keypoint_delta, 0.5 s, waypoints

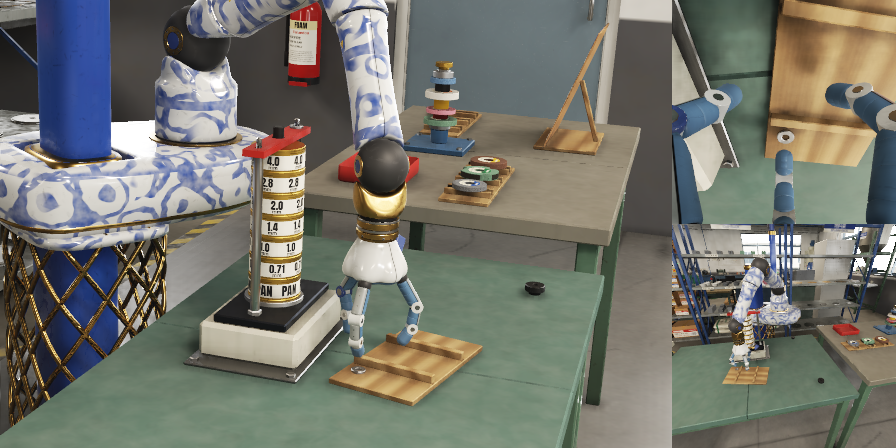R 76 598 1502, -1 100 0, 61 1 -79, 78, tips 0 -47 146, 41 23 147, -41 24 147. Base. Camera 1384, 1 28 96, 100 -4 0

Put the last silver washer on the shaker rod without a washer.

R502515502498501504504500497t500500500i499500500m500500500 B500500500
